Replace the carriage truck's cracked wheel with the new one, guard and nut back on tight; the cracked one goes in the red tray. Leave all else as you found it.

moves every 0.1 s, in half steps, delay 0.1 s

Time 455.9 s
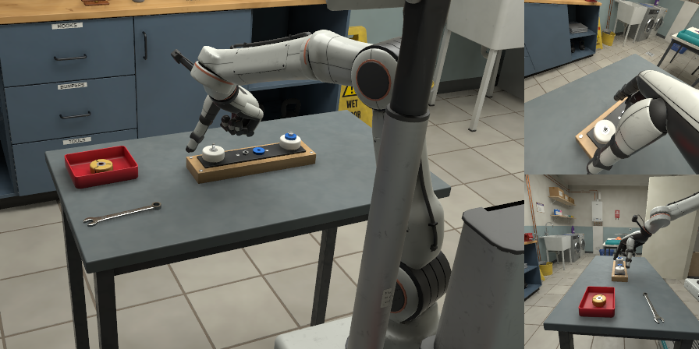C529 R482670606470592524562500578091t521489676i521641678m509562605r486557594l470556584e557585493

R514498504497492497500i500494498
R517498505497490497500i500492499
R518500508496488494500t500503498i500489500
R525500509496484494500t500509500i500486501
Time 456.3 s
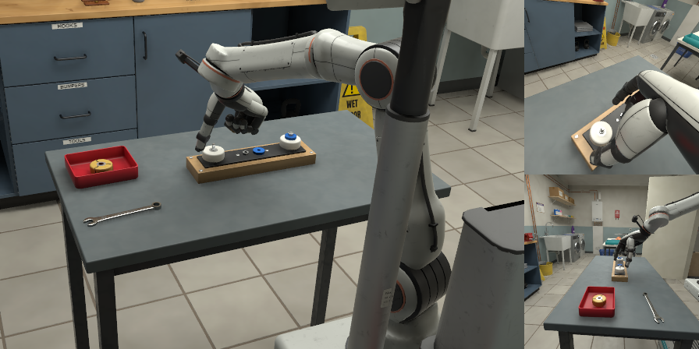C529 R485670607471594520557500582074t522500677i521630678m509562605r486557594l470556584e558585492

R528502510495482491500t500512500i500487499
R530500511495482491500t500512500i500488492
R527500512495480491500t500511500i501488484
R530500511495480491500t500509497i502489481
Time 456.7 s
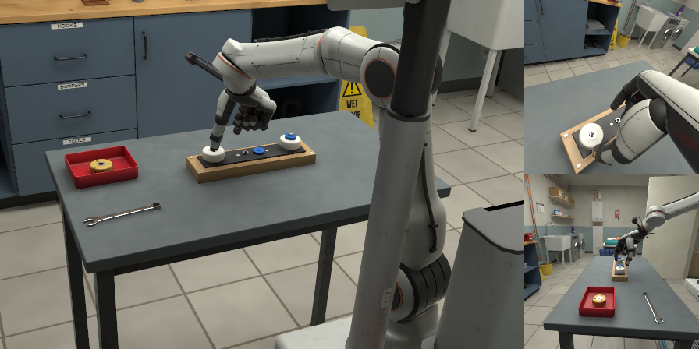C529 R490671609475596513546500589053t522512677i521611675m509562605r486557594l470556584e560584493

R528498510498480490500t500510491i502490487
R528498510498480490500t501511483i501497495
R528500510498482490500t500508485i500497499
R527502512498482490500t501508487i500497500
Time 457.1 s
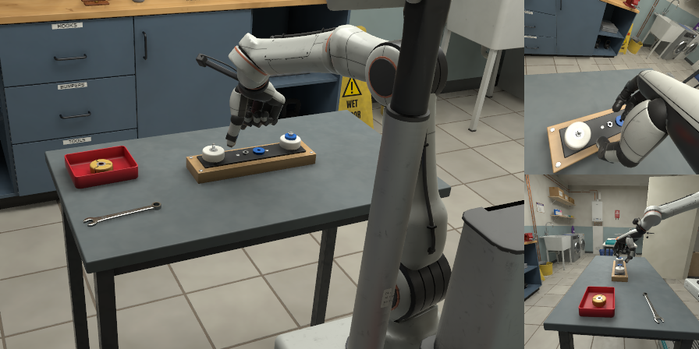C529 R496671611481598506531500595032t523527667i524598657m509562605r486557594l470556584e562584493

R528500510498480490500t500505497i500499499
R528500510498480490500t500501501i501497499m500499499r500500499l500500499
R528500510500480489500t500498499i500499500m500500501r500499500l500500501
R526502509500482489500t501502497
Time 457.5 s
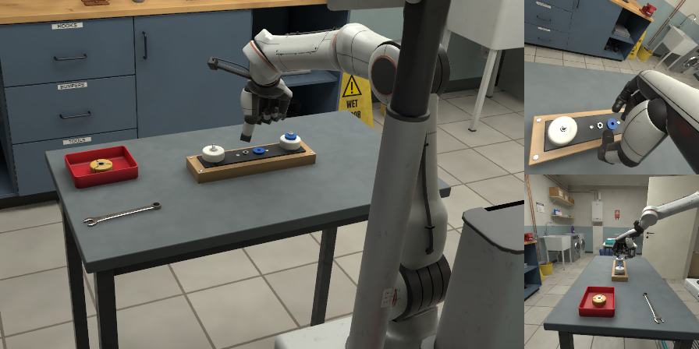C529 R502672613487599502518500598024t523534657i524596656m509562605r486557594l470556584e563584494

R529504508500482489500r500500501l500500501
R527506508500480491500t501504499
R525510509500482491500t500503499i500498499m500500499r500500499l501500499
R519514506501486494500t500502500i500501500m499500500r500500499l501500500
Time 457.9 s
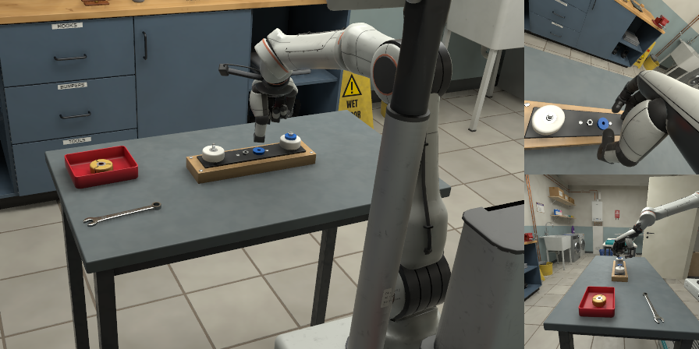C529 R508673616495600500504500600022t524535655i524595656m509562606r486557594l469556585e564584494

R512518503500492496500i500501500r500501500
R508520501r500500501
R503518499
R501512498i500499500
